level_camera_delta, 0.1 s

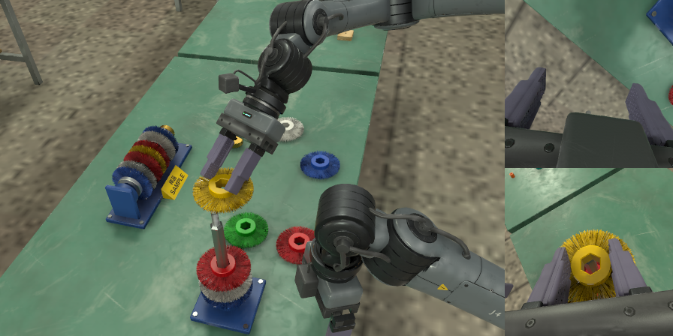R -84 542 573, -53 60 -60, -75 0 67, 44. L 60 661 391, -12 99 -3, -23 0 97, 94. Base. Camera 850, -4 67 74, 100 6 0

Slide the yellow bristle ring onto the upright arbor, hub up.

R486502472500498500490 L500500500500500500500
